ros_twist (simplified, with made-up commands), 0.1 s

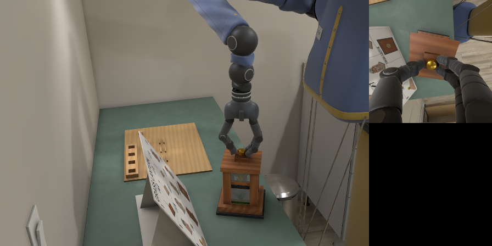R 477 155 222, 0 1 -100, -98 18 0, 28, tips 0 -26 176, 15 25 178, -15 24 178. Base. Camera 707 1293 850, -4 -91 -41, -100 7 -6

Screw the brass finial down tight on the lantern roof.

twist: {linear: {x: -0.003, y: 0.007, z: 0.001}, angular: {x: -0.01, y: 0.01, z: 1.80}}
gripper: {position: 0.028}
thumb: {thumb_x: 0.000, thumb_y: 0.000, thumb_z: 0.000}
index: {index_x: 0.000, index_y: 0.000, index_z: 0.000}
middle: {middle_x: 0.000, middle_y: 0.000, middle_z: 0.000}
cmd_vel: {linear: {x: 0.000, y: 0.000}, angular: {z: 0.00}}
